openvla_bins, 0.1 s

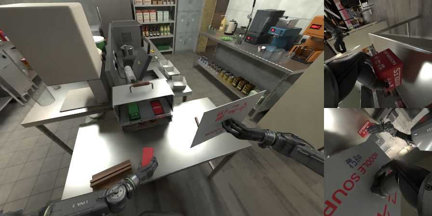R 306 64 522, -44 -64 62, -90 31 -32, 35, tips 11 20 104, 18 52 104, 2 82 105, -11 56 102, -23 58 92. L -74 274 592, -5 -33 94, -100 3 -4, 51, tips 15 -8 106, 17 -72 107, 4 -71 105, -11 -72 102, -23 -73 92. Base. Camera 672, 0 -72 -70

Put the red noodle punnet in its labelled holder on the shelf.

128 128 128 128 128 128 61 128 128 128 128 128 128 128 128 128 128 128 128 128 128 128 128 127 127 128 128 128 114 127 128 128 128 128 128 128 129 128 128 128 128 128 128 128 128 128 128
